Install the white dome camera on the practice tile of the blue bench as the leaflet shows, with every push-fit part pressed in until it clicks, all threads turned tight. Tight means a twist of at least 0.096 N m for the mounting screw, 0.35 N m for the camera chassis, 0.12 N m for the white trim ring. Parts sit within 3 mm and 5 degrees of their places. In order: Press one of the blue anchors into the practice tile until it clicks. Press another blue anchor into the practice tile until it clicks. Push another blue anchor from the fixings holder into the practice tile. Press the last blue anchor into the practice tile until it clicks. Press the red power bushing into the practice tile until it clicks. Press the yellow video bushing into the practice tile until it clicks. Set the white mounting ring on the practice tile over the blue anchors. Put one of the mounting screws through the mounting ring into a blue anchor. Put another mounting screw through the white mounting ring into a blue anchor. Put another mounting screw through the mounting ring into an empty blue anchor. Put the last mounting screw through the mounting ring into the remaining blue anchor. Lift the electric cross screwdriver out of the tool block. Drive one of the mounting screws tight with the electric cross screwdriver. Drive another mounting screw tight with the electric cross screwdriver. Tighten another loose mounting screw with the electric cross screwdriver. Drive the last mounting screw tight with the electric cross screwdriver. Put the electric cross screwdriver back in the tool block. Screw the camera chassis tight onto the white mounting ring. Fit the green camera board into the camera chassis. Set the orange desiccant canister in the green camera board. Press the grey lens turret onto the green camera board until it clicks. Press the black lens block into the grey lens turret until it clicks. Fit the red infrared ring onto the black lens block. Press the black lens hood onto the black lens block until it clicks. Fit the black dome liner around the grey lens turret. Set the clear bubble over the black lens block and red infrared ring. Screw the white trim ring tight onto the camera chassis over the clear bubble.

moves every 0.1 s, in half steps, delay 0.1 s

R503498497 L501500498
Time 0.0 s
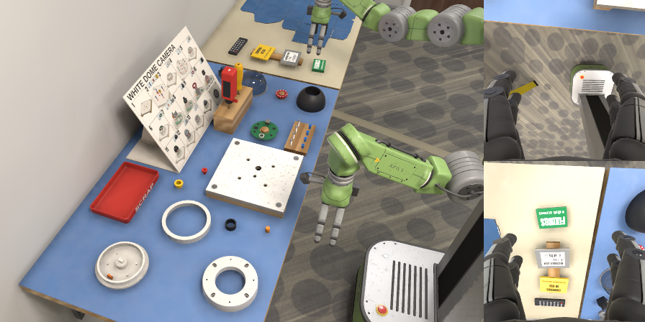C546 R576726628500600500471500404126t518426647i518574647m482574647r482426647e628676572 L558725419500600500529500596126t518574647i518426647m482426647r482574647e631689419

R503492497 L501496498
R501480498e498480500 L501484498e498484500
R501464498e498466500 L501466498e498468500
R503450495e498456500 L501450498e496458501
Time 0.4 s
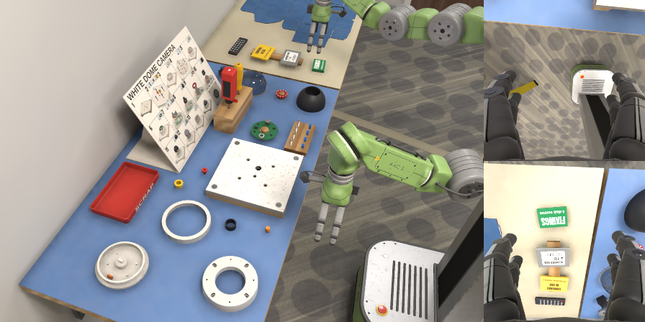C546 R576721628500600500471500404126t518426647i518574647m482574647r482426647e628673572 L558721419500600500529500596126t518574647i518426647m482426647r482574647e631685419

R503448495e498454500 L503448497e496456501
R503452495e498452500 L503454497e496456501
R501450498e498450500 L501454498e496456501
R503454497e498454500 L501456498e496458501
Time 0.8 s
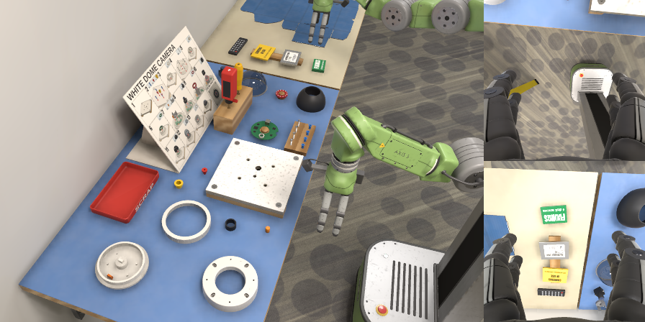C546 R576712628500600500471500404126t518426647i518574647m482574647r482426647e628664572 L558712419500600500529500596126t518574647i518426647m482426647r482574647e630676419

R501454498e498456500 L502456500e496458501
R503460495e500458498 L501460498e498460500
R503456495e498454500 L501458498e498458500
R503460497e500454498 L501462498e500458500
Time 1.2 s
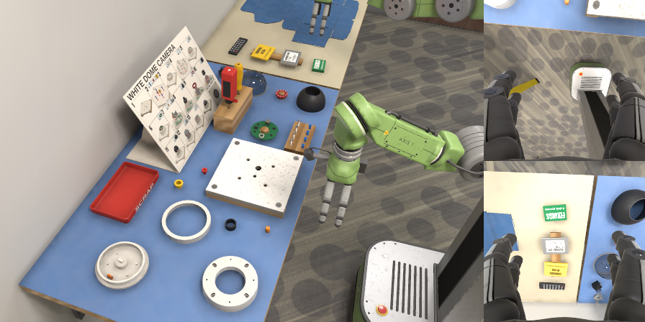C546 R576704628500600500471500404126t518426647i518574647m482574647r482426647e628655572 L558703419500600500529500596126t518574647i518426647m482426647r482574647e630667419

R501472498e500462498 L501474498e500468500
R503488497
hold
hold
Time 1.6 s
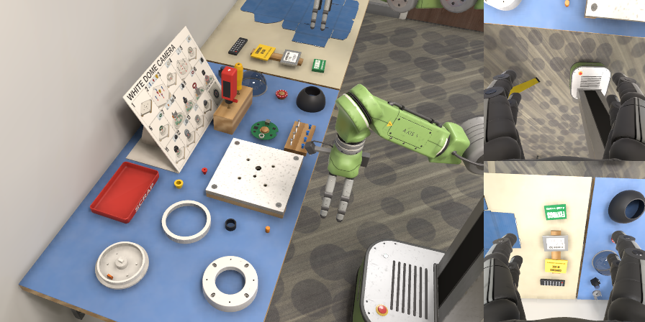C546 R577701628500600500471500404126t518426647i518574647m482574647r482426647e628651572 L558700419500600500529500596126t518574647i518426647m482426647r482574647e631663419

hold
hold
L504502493500512500500
R503496495 L505506486500524500500
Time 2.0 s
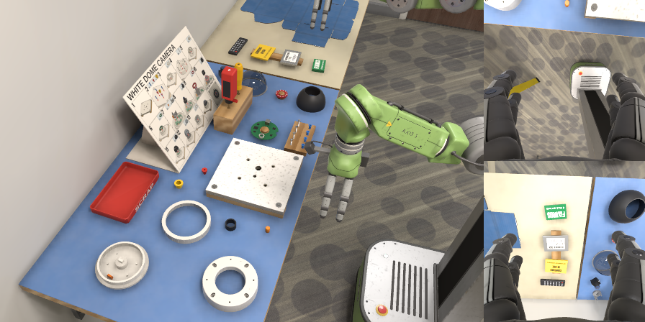C546 R576701628500600500471500404126t518426647i518574647m482574647r482426647e628651572 L558700418500600500532500595126t518574647i518426647m482426647r482574647e631663419

L505510478500534500500
L504512474500542500500
L505516470500552500500
L505516468500558500500
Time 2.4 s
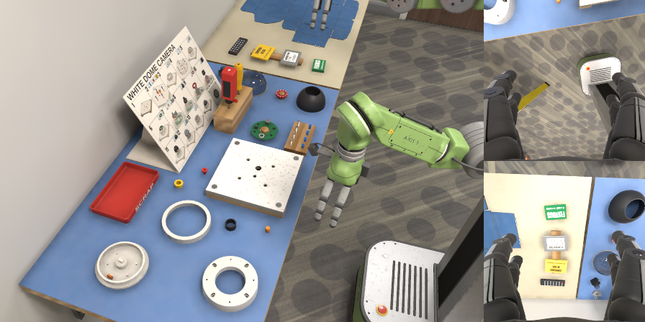C546 R576700628500600500471500404126t518426647i518574647m482574647r482426647e628651572 L558703414500600499558500581126t518574647i518426647m482426647r482574647e631667418

L507516468502560500500
L506518466500560500500e501512494
L507518468500560500500e504506493
L507518468500560500500e503506493
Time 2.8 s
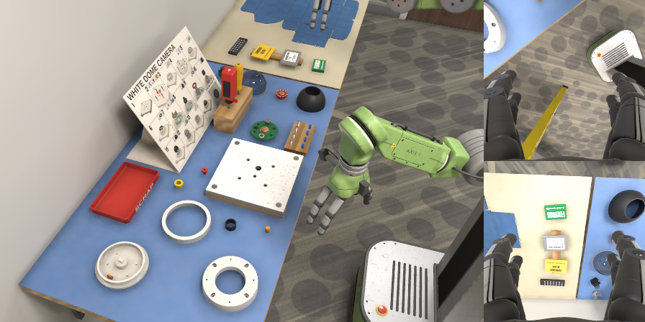C546 R576700628500600500471500404126t518426647i518574647m482574647r482426647e628651572 L559707407500600500587500549126t518574647i518426647m482426647r482574647e632670417

L507518468500560500500e504506493
L507518468500560500500e503504493
L505514470500554500500e503506493
L504512474500548500500e501504494
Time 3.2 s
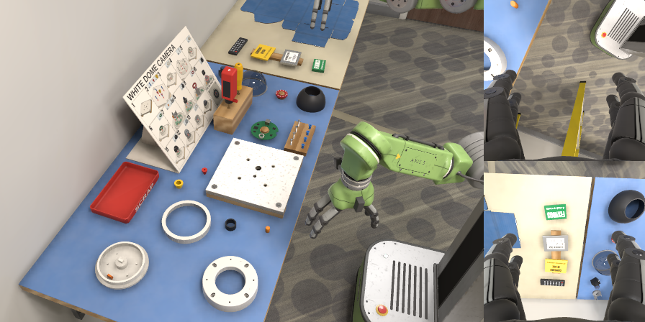C546 R576700628500600500471500404126t518426647i518574647m482574647r482426647e628651572 L560710401500600500600500510126t518574647i518426647m482426647r482574647e632671415

L503510479500538502500e499502496
L504508483500528500500e501500498
L504504491500516500500
L501500496
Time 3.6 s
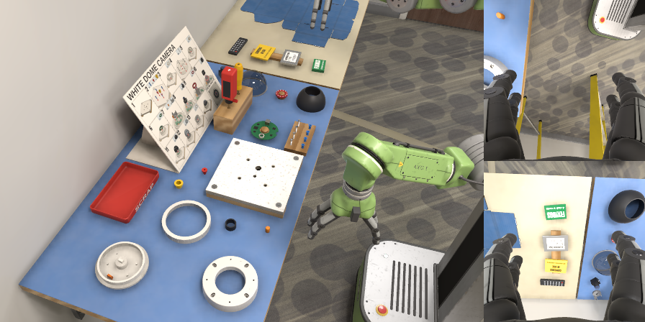C546 R576700628500600500471500404126t518426647i518574647m482574647r482426647e628651572 L561712398500600501599500488126t518574647i518426647m482426647r482574647e633671415

hold
hold
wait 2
L503498497
L505498497
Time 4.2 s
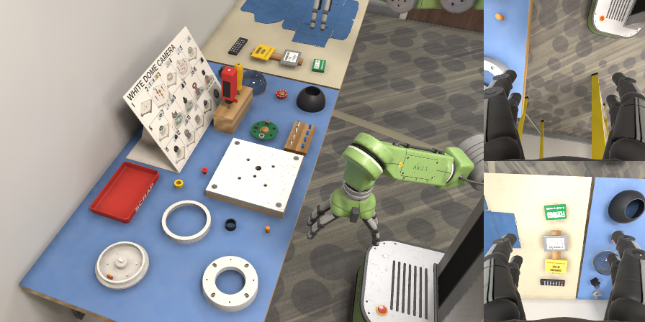C546 R576700628500600500471500404126t518426647i518574647m482574647r482426647e628651572 L561712398500600500599500488126t518574647i518426647m482426647r482574647e633671415

hold
hold
hold
B502502498
B508508492
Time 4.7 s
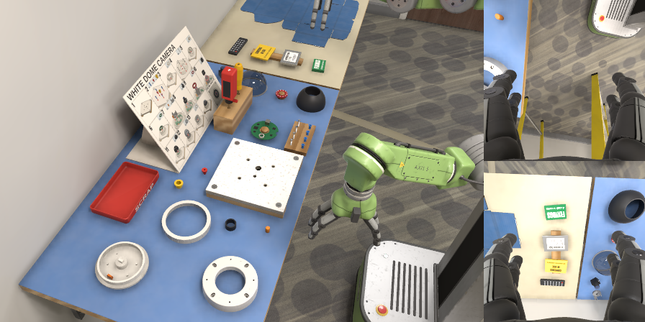C546 R576700628500600500471500404126t518426647i518574647m482574647r482426647e628651572 L561712398500600500599500488126t518574647i518426647m482426647r482574647e633671415

B517517483
B527526475
B535533468
B542539462
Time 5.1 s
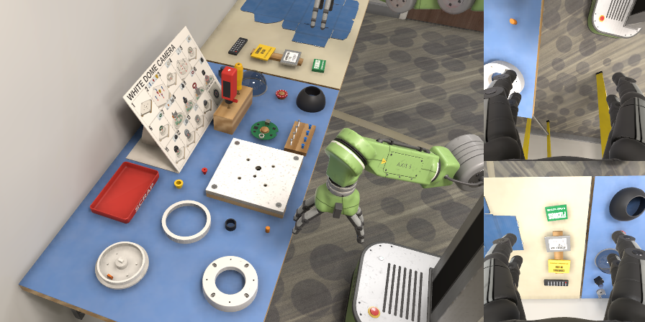C546 R576700629500600500464500407126t518426647i518574647m482574647r482426647e623651569 L542712401500600500598500480126t518574647i518426647m482426647r482574647e617671412

B546543457
B549545454
B549545453
B548544454
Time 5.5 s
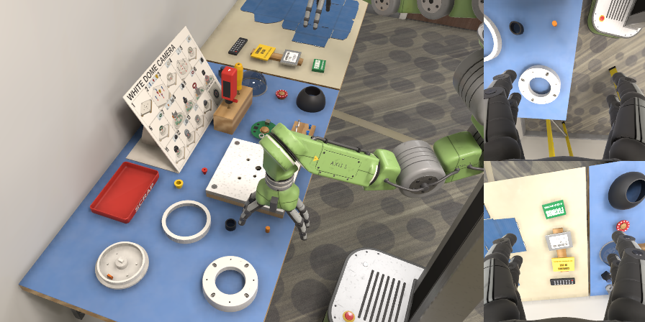C546 R573700630500600500453500412126t518426647i518574647m482574647r482426647e613651565 L513712407500600501595500469126t518574647i518426647m482426647r482574647e587671410

B544541458
B539537463
B532530470
B523522478
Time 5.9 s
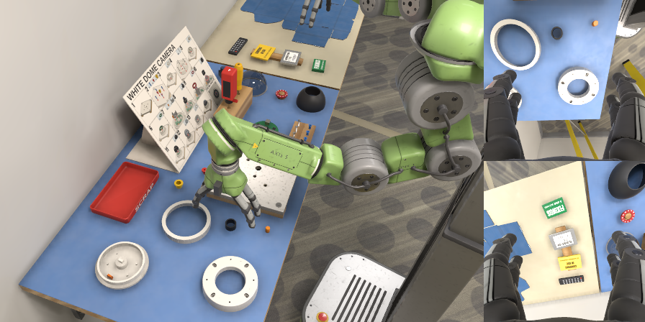C546 R571700632501600500444500417126t518426647i518574647m482574647r482426647e605651563 L487713417501600500591500459126t518574647i518426647m482426647r482574647e562671411

B514514487
hold
hold
hold
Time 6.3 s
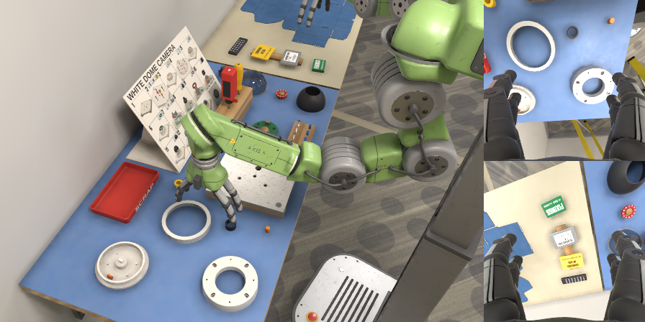C546 R571700632500600500442500419126t518426647i518574647m482574647r482426647e603651562 L482712419500600500590500457126t518574647i518426647m482426647r482574647e557671412

hold
hold
hold
hold
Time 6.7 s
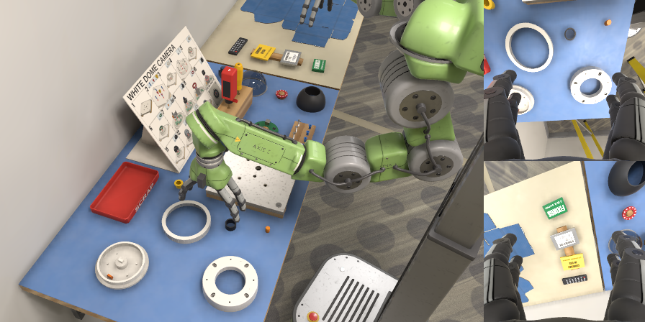C546 R571700632500600500442500418126t518426647i518574647m482574647r482426647e603651562 L482712419500600500590500457126t518574647i518426647m482426647r482574647e556671412

hold
hold
hold
R501502477500494502500t500501500i500499500m500499500r500501500
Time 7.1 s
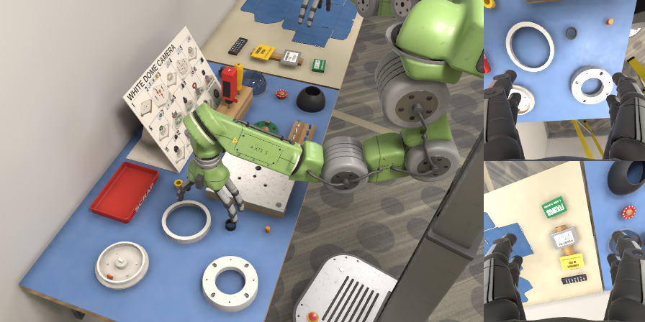C546 R572700632500600500442500418126t518426647i518574647m482574647r482426647e603651562 L483712419500600500590500457126t518574647i518426647m482426647r482574647e556671412

R495508454500488502500t500507500i500494500m500494500r500506500
R490516430500482502500t500512500i500488500m500488500r500512500
R488516421502480501500t500511500i500489500m500489500r500511500
R490514429500482502500t500509499i500489499m500489499r500511499
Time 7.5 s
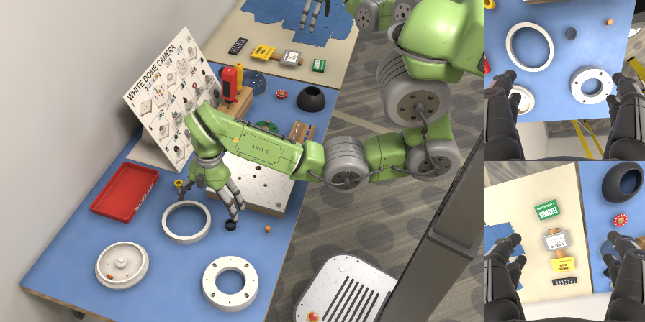C546 R570703621499600502451501413110t518437647i518563647m482563647r482437647e603665554 L483712419500600500590500457126t518574647i518426647m482426647r482574647e556671412

R494510446498484500500t500506500i500489500m500489500r500511500
R497508460498484500500t500505500i500489500m500489500r500511500
R497508462499484502500t500505500i500488500m500488500r500512500
R495508454500482502500t500507500i500489500m500489500r500511500
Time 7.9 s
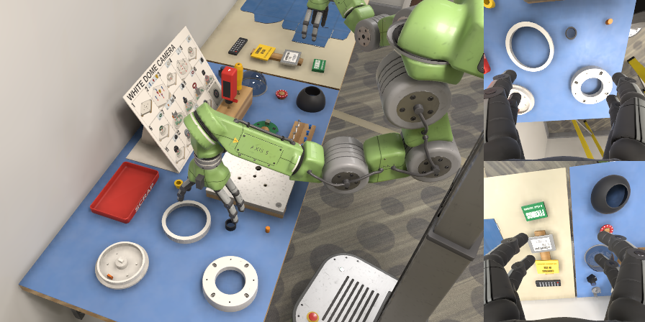C546 R568705612497600502462500408090t518444647i518550647m482550647r482450647e604672548 L483712419500600500590500457126t518574647i518426647m482426647r482574647e556671412

R493514428500476502500t500508500i500489500m500489500r500511500
R490518406500470502500t500508500i500488500m500488500r500512500
R487520392501466504500t500509500i500488500m500488500r500512500
R485522391499466504500t500509500i500488500m500488500r500512500
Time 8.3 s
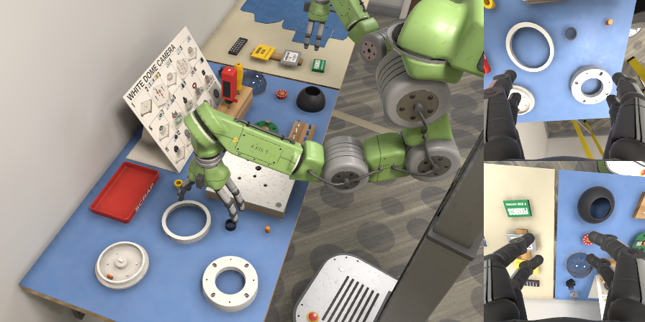C546 R566709594495600502481501402067t518454647i518537647m482537647r482463647e607677533 L483712419500600500590500457126t518574647i518426647m482426647r482574647e556671412

R485524393499464504500t500509500i500488500m500488500r500512500
R486524394499464504500t500511500i500488500m500488500r500512500
R485526393497464505500t500512500i500488500m500488500r500512500
R483526393497464505500t500512500i500494500m500494500r500506500
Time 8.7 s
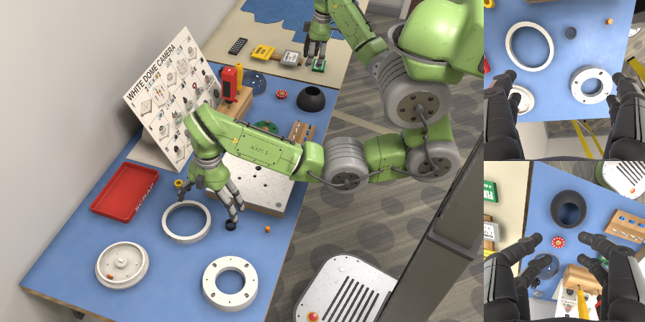C546 R563714572492600500506501400041t518467647i518523647m482523647r482477647e612684517 L483712419500600500590500457126t518574647i518426647m482426647r482574647e556671412

R481524393497462505500t500512500i500495500m500495500r500505500
R477524394497462505500t500506499i500498499m500498499r500502499
R474524395497462505500t500508497i500485495m500485495r500515495
R468526399497464505500t500503500i500499500m500499500r500501500
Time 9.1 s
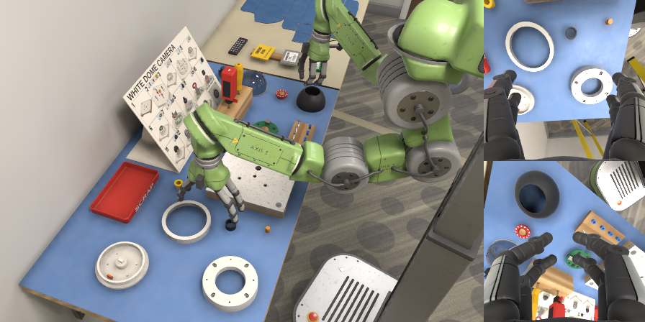C546 R557720547489599496536501407018t518479645i518514645m482514645r482486645e617689505 L483712419500600500590500457126t518574647i518426647m482426647r482574647e556671412

R463526402497464505500t500503501r500499501
R461526402497464505500
R466524405497464505500t500505498i500493497m500493497r500507497
R476522407495464503500t500501500i500501500m500501500r500499500
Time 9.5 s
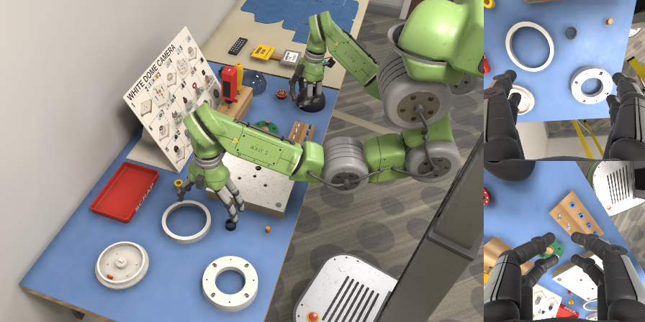C546 R549725528488599492558501419016t518483646i518514645m482514645r482486645e619693499 L482712419500600500590500457126t518574647i518426647m482426647r482574647e556671412

R496520404495468503500
R513524405497474503500t500499501
R522532417499480502500
R524542437497484503500
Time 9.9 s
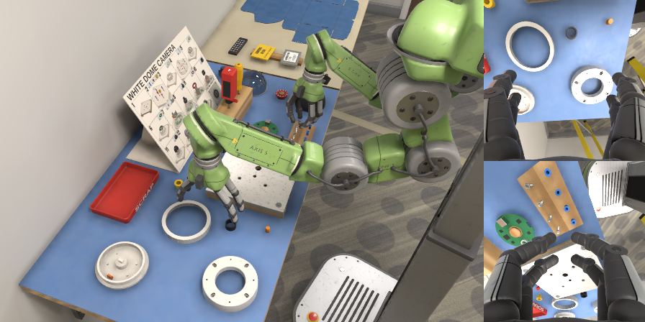C546 R551732509489599489572500430020t518482646i518518646m482518646r482482646e626696494 L483712419500600500590500457126t518574647i518426647m482426647r482574647e556671412

R519546465
R509542488
R501524498
hold
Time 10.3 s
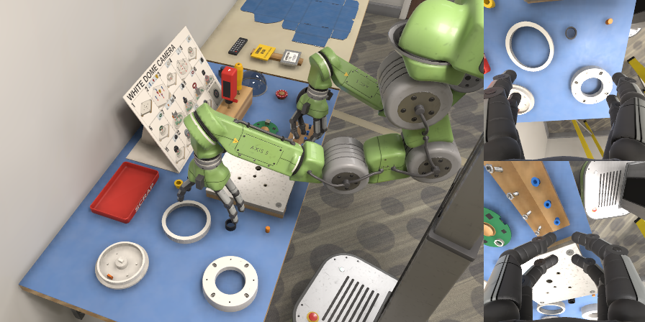C546 R553739506488598487573500432020t518482646i518518646m482518646r482482646e631699492 L482712419500600500590500457126t518574647i518426647m482426647r482574647e556671412

hold
hold
hold
hold
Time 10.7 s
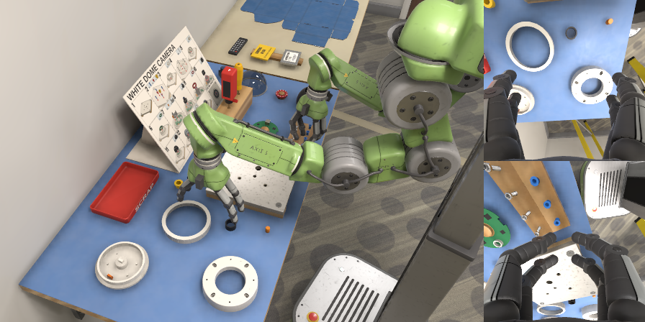C546 R553738506488598487573500432020t518482646i518518646m482518646r482482646e631699492 L483712419500600500590500457126t518574647i518426647m482426647r482574647e556671412

R504498501
hold
hold
R502502500
R499512502
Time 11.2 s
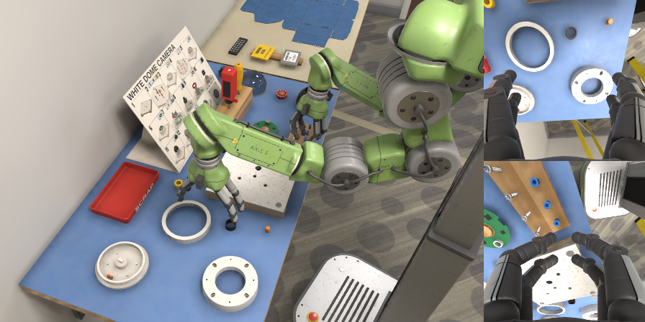C546 R553738506488598487573500432020t518482646i518518646m482518646r482482646e631699492 L482712419500600500590500457126t518574647i518426647m482426647r482574647e556671412

R496522507
R492528510
R492530510
R496532507
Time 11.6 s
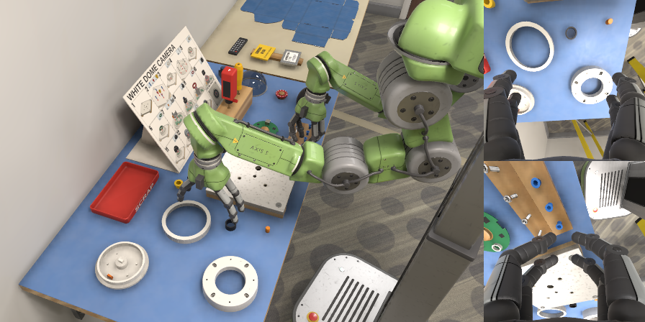C546 R552743508488598487573500432020t518482646i518518646m482518646r482482646e630699492 L483712419500600500590500457126t518574647i518426647m482426647r482574647e556671412

R497532505502500501500
R500530502
R502524500
R504514499
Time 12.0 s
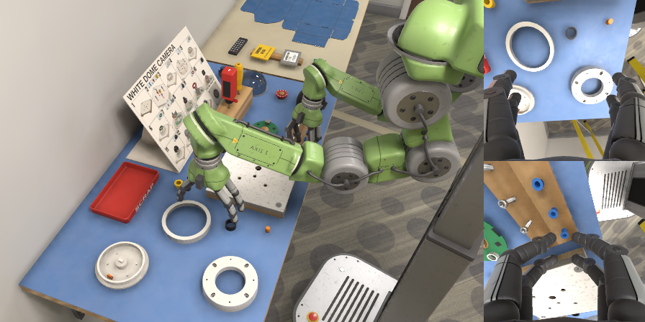C546 R551750508488599488573500432020t518482646i518518646m482518646r482482646e630700492 L482712419500600500590500457126t518574647i518426647m482426647r482574647e556671412

hold
hold
hold
Rt500504500i500496500m500496500r500504500
hold
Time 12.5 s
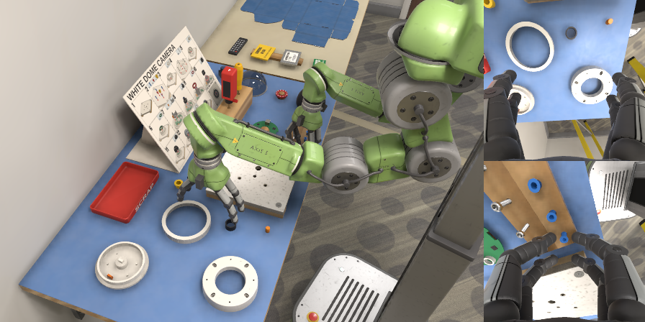C546 R551751508488599488573500432019t518483646i518518646m482518646r482483646e631700492 L482712419500600500590500457126t518574647i518426647m482426647r482574647e556671412

Rt500504500i500495500m500495500r500505500
Rt500504500i500495500m500495500r500505500
Rt500504500i500495500m500495500r500505500
Rt500504500i500495500m500495500r500505500
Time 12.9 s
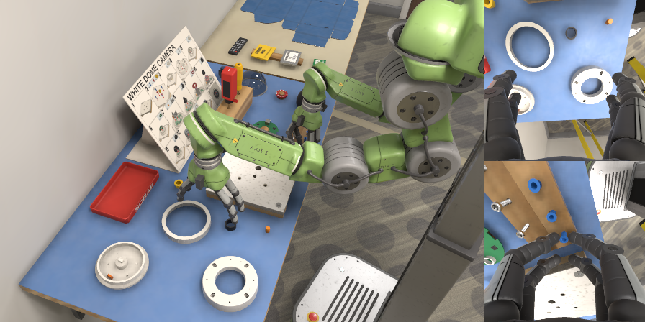C546 R551751508488599488573500432008t518488646i518512647m482512647r482488646e631700492 L482712419500600500590500457126t518574647i518426647m482426647r482574647e556671412

Rt500505500i500495500m500495500r500505500
Rt500499500i500500499m500495500r500505500
Ri500501500m500495500r500505500
Rt500503499i500495498m500498499r500502499
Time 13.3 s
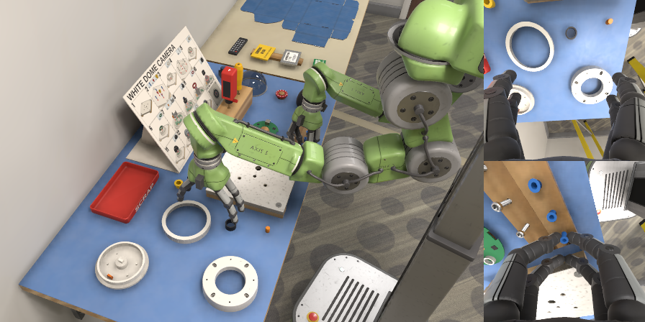C546 R551751508488599488573500432008t518488647i518512647m482507647r482493647e631700492 L482712419500600500590500457126t518574647i518426647m482426647r482574647e556671412

R502488501m500498498r500502498
R502468501
R497446497
R492428492
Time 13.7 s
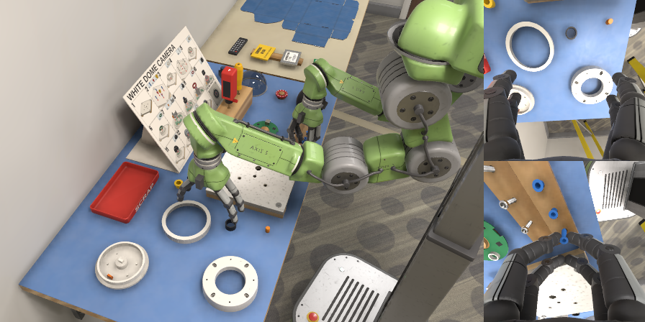C546 R551745508488599488573501432004t518490647i518510647m482507646r482493646e630700492 L482712419500600500590500457126t518574647i518426647m482426647r482574647e556671412

R475422479
R451426464
R431442450
R418464441
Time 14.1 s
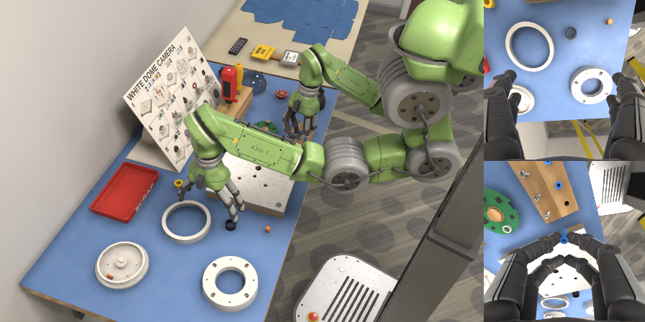C546 R542731502488599488573501432004t518490647i518510647m482507646r482493646e619696494 L483712419500600500590500457126t518574647i518426647m482426647r482574647e556671412

R413482436
R413492434
R413496434
R413498434
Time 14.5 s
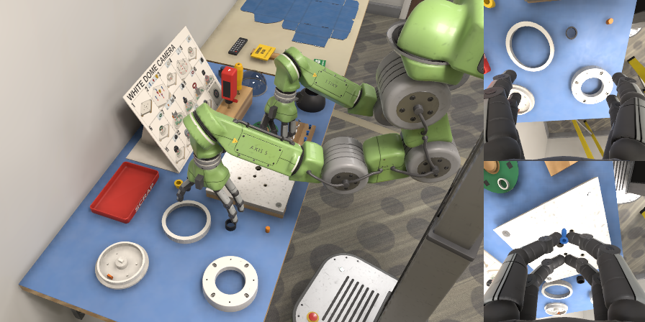C546 R523729488489599488573500432004t518490647i518510647m482507646r482493646e603693492 L482712419500600500590500457126t518574647i518426647m482426647r482574647e556671412

R413502436
R414508438
R423520442499500502500
R435534451
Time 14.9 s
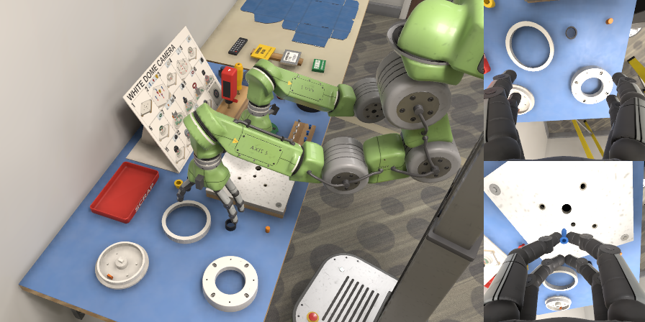C546 R505731475489599488573500432004t518490647i518510647m482507646r482493646e587686488 L482712419500600500590500457126t518574647i518426647m482426647r482574647e556671412

R455540467
R478536485
R495528495
R502520500
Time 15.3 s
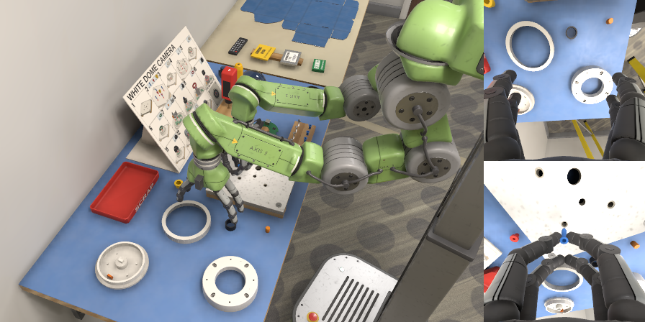C546 R498738470489599488573500432004t518490647i518510647m482507646r482493646e582683486 L482712419500600500590500457126t518574647i518426647m482426647r482574647e556671412

R504510501
R502506501
hold
R502500500
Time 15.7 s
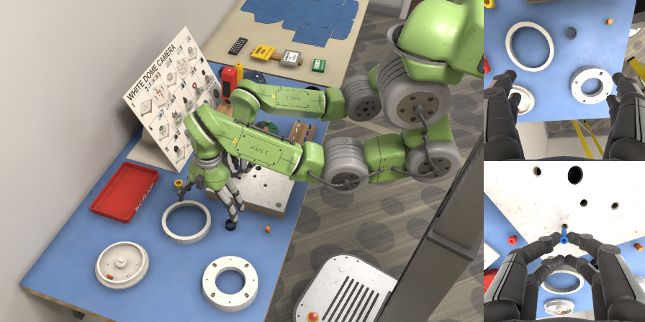C546 R498740471488599488573500432004t518490647i518510647m482507646r482493646e582684486 L482712419500600500590500457126t518574647i518426647m482426647r482574647e556671412

hold
hold
hold
R504504499499500502500
R504510499
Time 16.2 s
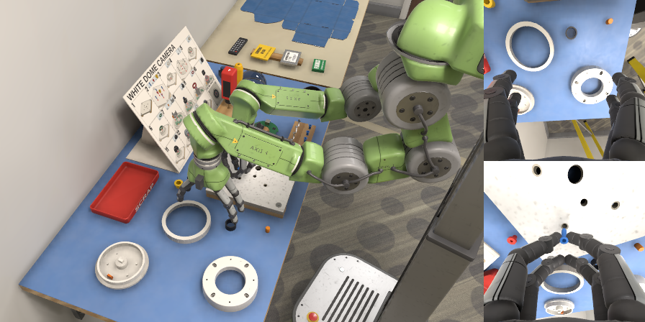C546 R498741470487598487573500432004t518490647i518510647m482507646r482493646e583684486 L482712419500600500590500457126t518574647i518426647m482426647r482574647e556671412

R504514499499500502500
R504514499499500504500
R504516501
R502516500
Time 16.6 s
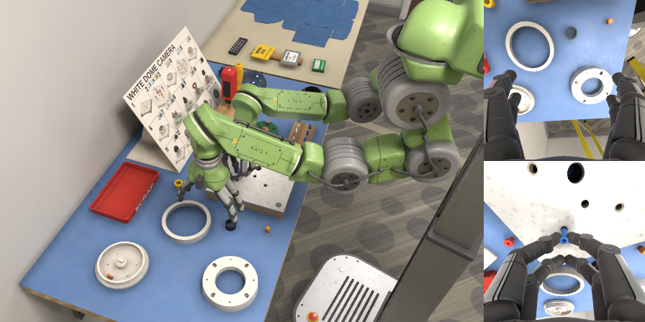C546 R498744470486598487573501432004t518490647i518510647m482507646r482493646e584685486 L482712419500600501590500457126t518574647i518426647m482426647r482574647e556671412

R502512500498500500500
R502510500
R502506501
hold
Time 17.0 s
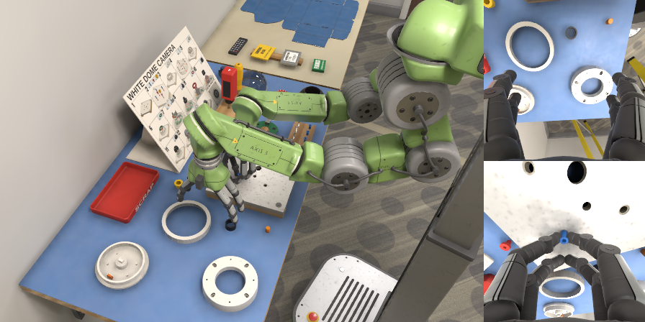C546 R498746470486598486573501432004t518490647i518510647m482507646r482493646e584685486 L482712419500600500590500457126t518574647i518426647m482426647r482574647e556671412

hold
Ri500497499
Rt500501500i500499500m500499500r500501500
Rt500499500i500501500m500501500r500499500
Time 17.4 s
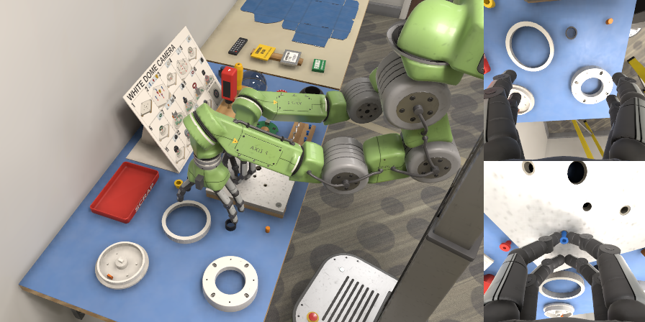C546 R498746470486598486573501432005t518490647i518510647m482507646r482493646e584686486 L482712419500600501590500457126t518574647i518426647m482426647r482574647e556671412

Rt500498500i500501500m500502500r500498500
Rt500498500i500502500m500502500r500498500
Rt500497500i500503500m500503500r500497500
Rt500494500i500507500m500506500r500493500
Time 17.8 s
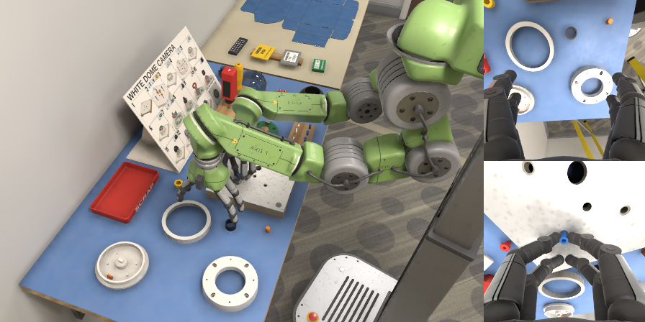C546 R498746470486598486573501432008t518488647i518512647m482509646r482491646e584686486 L482712419500600501590500457126t518574647i518426647m482426647r482574647e556671412

Rt500494500m500507501
Ri500504500r500494501
Rt500499500
hold
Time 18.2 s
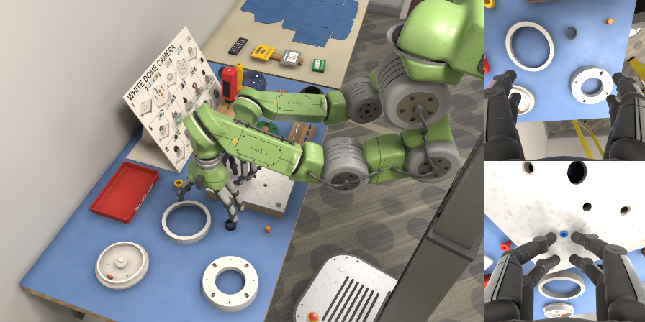C546 R498746470486598486573501432019t518482647i518517647m482516647r482484647e584686486 L482712419500600500590500457126t518574647i518426647m482426647r482574647e556671412

R499496504506500501500t500501500m500501500r500499500
R496494507510500500500
R490494509516500500500
R490500509520502499500i500499500
R492504508516502500500
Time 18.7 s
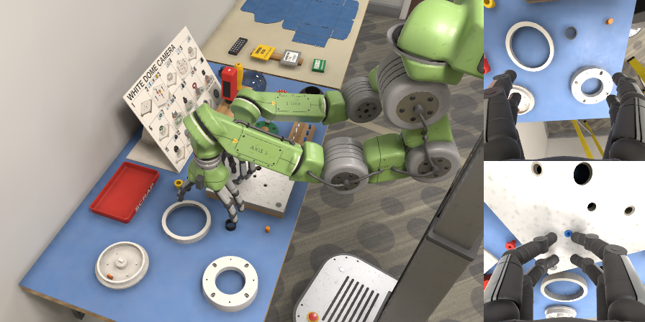C546 R496746472486599496573508432018t518483647i518517647m482516647r482484647e581683484 L482712419500600500590500457126t518574647i518426647m482426647r482574647e556671412

R497512505510500500500
R501514504
R503518503
R503522505i500502501
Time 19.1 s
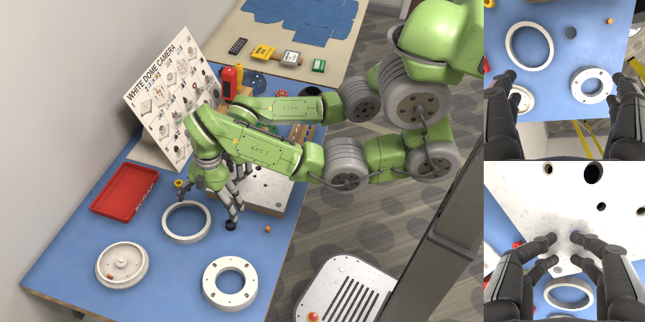C546 R495747472486599501573511433016t518483647i518515645m482516647r482484647e580682483 L483712419500600501590500457126t518574647i518426647m482426647r482574647e556671412

R503524505
Ri500503503
Ri500504504
hold
